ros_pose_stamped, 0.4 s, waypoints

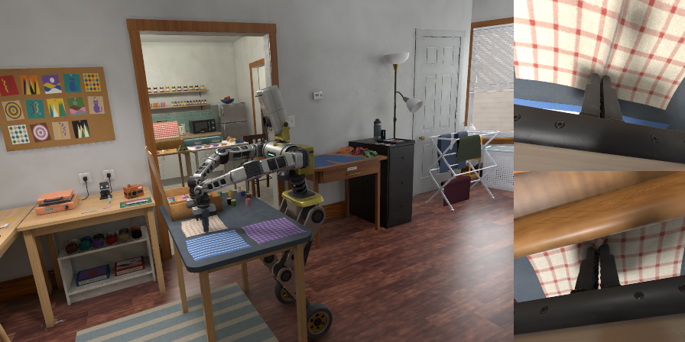R 558 -50 813, 0 0 -100, -100 -1 0, 5. L 555 129 813, 1 0 -100, -100 -1 -1, 2. Base. Camera 817 1611 1416, -35 -91 -21, -93 37 -7
right_pose: {position: {x: 0.5578, y: -0.0500, z: 0.8132}, orientation: {x: 0.711, y: -0.703, z: 0.003, w: 0.000}}
right_gripper: {position: 0.0050}
left_pose: {position: {x: 0.5555, y: 0.1290, z: 0.8132}, orientation: {x: -0.711, y: 0.703, z: -0.002, w: 0.002}}
left_gripper: {position: 0.0020}
base: {forward: 0.0000, left: 0.0000, turn_left: 0.000}

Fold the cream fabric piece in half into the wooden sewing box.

right_pose: {position: {x: 0.5588, y: -0.0504, z: 0.8122}, orientation: {x: 0.711, y: -0.703, z: 0.002, w: 0.000}}
right_gripper: {position: 0.0068}
left_pose: {position: {x: 0.5559, y: 0.1297, z: 0.8099}, orientation: {x: -0.712, y: 0.702, z: -0.001, w: 0.000}}
left_gripper: {position: 0.0000}
base: {forward: 0.0005, left: 0.0000, turn_left: -0.001}
